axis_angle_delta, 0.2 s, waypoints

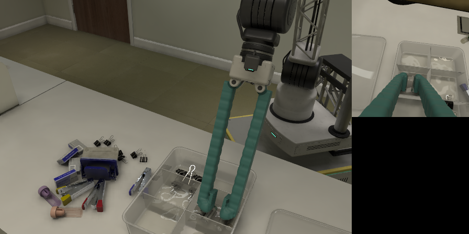R 709 725 47, 31 38 -87, 77 -63 0, 18. Camera 900 1154 592, -18 -80 -57, -98 22 0

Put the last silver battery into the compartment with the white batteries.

position: 0.0 0.1 1.1; rotation: 0.57 -0.60 -0.57 0.6
